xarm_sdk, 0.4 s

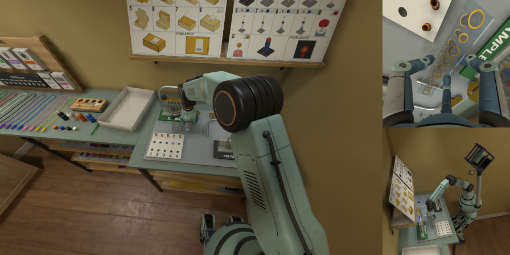R 513 279 61, 0 0 -100, 100 0 0, 51, tips 0 -34 146, 29 18 146, -27 17 146. Base. Camera 47 217 665, 60 6 -80, 10 -100 0
arm.set_servo_cartesian([512.9, 279.4, 61.2, 179.7, 0.0, 89.8])
arm.set_gripper_position(303)
arm.move_thumb(0.0, -34.5, 146.1)
arm.move_index(28.7, 17.7, 145.5)
arm.move_middle(-26.6, 17.3, 145.8)
base.move(0.0, 0.0, 0.0)

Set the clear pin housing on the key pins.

arm.set_servo_cartesian([512.8, 279.5, 66.9, 179.7, 0.0, 89.8])
arm.set_gripper_position(189)
arm.move_thumb(0.0, -22.8, 143.3)
arm.move_index(20.7, 10.5, 143.2)
arm.move_middle(-16.7, 8.2, 142.2)
base.move(0.0, 0.1, 0.0)
